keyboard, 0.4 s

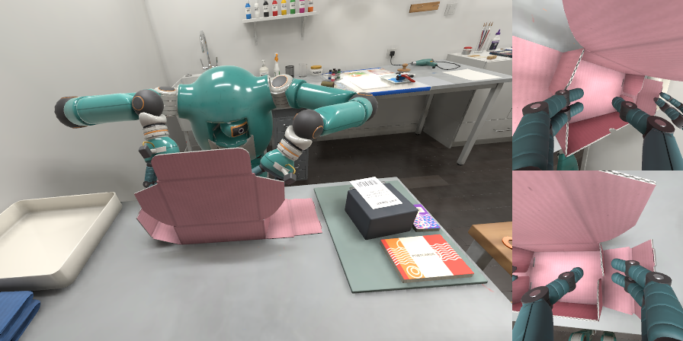R -252 367 462, 15 87 -47, -99 13 -7, 40, tips 0 -29 146, 12 27 147, -12 28 147. L -47 405 467, -63 74 -21, -73 -66 -15, 40, tips 0 29 145, 12 -28 146, -12 -28 147. Base. Camera 1293, -5 56 83, 100 9 0

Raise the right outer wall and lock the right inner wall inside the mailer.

R> a71 r16 s1 i13 q4 l13 z3 L> z5
